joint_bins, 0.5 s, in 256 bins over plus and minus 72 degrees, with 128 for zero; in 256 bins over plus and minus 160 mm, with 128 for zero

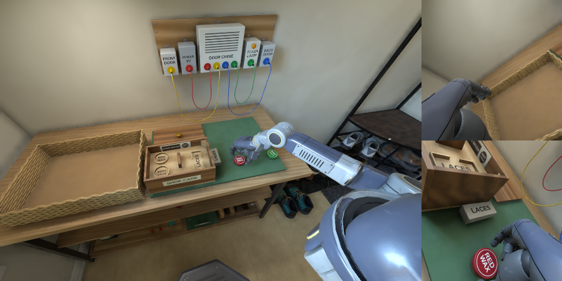R joints 76 68 -95 99 72 -51 -8, 487 -272 45, 0 0 -100, 86 51 0, 38, tips 15 10 124, 15 83 125, 6 43 74, -10 40 66, -21 39 60. L joints 74 97 -48 89 86 -96 16, 470 387 375, 0 0 -100, -100 0 0, 96, tips 15 12 123, 21 -106 124, 4 -106 125, -13 -107 122, -28 -104 102. Torso joints 525. Base. Head -17 46. Camera 110 -23 607, 66 -20 -72, -29 -96 0

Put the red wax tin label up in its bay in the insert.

128 126 127 127 127 129 127 38 128 133 127 129 120 127 128 128 126 128 128 126 128 128 126 128 128 128 128 128 128 128 255 128 128 128 128 128 128 128 128 128 128 128 128 128 128 128 128 128 128 128 128 128
